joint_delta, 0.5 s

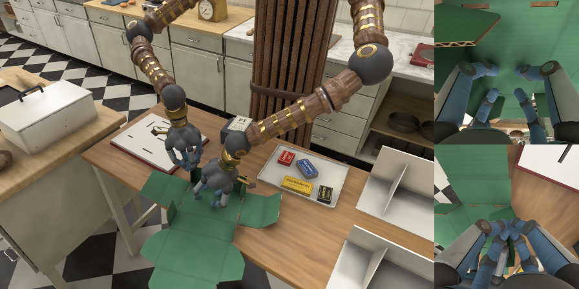R joints 49 64 -102 98 64 -73 -89, 667 -166 92, 8 15 -99, -80 60 3, 3, tips 0 -8 179, 9 3 179, 2 15 180, -5 4 177. L joints 17 74 -117 73 92 -40 -73, 715 -64 30, 5 -36 -93, 62 74 -25, 54, tips 0 36 179, 36 2 179, 0 -37 179, -37 0 179. Torso joints 519. Base. Camera 1333 276 863, -69 -33 -65, -41 91 -3

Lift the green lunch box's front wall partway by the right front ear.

R552486463571435513540522t500485500i514497499m498507498r481496502 L502489503490511498482515t500514505i508499503m500500500r500500500 T498 B500500500
